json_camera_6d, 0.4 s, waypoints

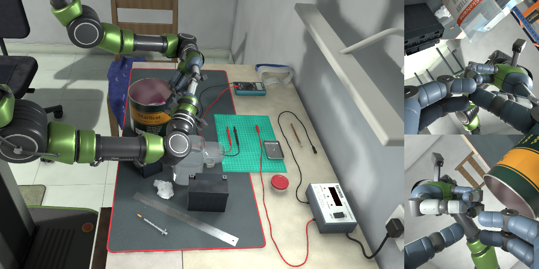R -70 -125 1046, -19 -49 85, -63 73 28, 14, tips 0 -16 129, 12 15 131, -12 15 131. L -66 -131 1071, -25 85 -46, 72 -16 -68, 0, tips 0 8 130, 12 -4 129, -12 -9 131. Base. Camera 862, 7 -74 -67
{"right": {"position": [-0.070, -0.125, 1.046], "rotation": [0.755, 0.481, 0.446, -0.627, 0.729, 0.275], "gripper": 0.014, "thumb": [0.000, -0.016, 0.129], "index": [0.012, 0.015, 0.131], "middle": [-0.012, 0.015, 0.131]}, "left": {"position": [-0.066, -0.131, 1.071], "rotation": [0.653, 0.501, 0.569, 0.716, -0.160, -0.680], "gripper": 0.000, "thumb": [0.000, 0.008, 0.130], "index": [0.012, -0.004, 0.129], "middle": [-0.012, -0.009, 0.131]}, "base": [0.000, 0.000, 0.000]}

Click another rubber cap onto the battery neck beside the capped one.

{"right": {"position": [-0.059, -0.145, 1.060], "rotation": [0.751, 0.481, 0.452, -0.645, 0.682, 0.346], "gripper": 0.014, "thumb": [0.000, -0.016, 0.129], "index": [0.012, 0.015, 0.131], "middle": [-0.012, 0.015, 0.131]}, "left": {"position": [-0.056, -0.147, 1.081], "rotation": [0.550, 0.622, 0.558, 0.822, -0.284, -0.493], "gripper": 0.000, "thumb": [0.000, 0.005, 0.128], "index": [0.012, -0.004, 0.130], "middle": [-0.012, -0.004, 0.128]}, "base": [0.000, 0.000, 0.000]}
